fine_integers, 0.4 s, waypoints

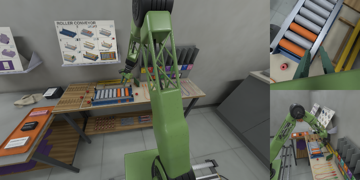R 736 200 82, -17 42 -89, 73 66 17, 29. Base. Camera 23 182 627, 74 -11 -66, -15 -99 0
73575,20035,8173,-10801,-25531,-4676,2885,0,0,0

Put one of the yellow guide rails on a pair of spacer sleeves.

80879,24375,6267,-14731,-21390,-6394,2885,-1,4,-1
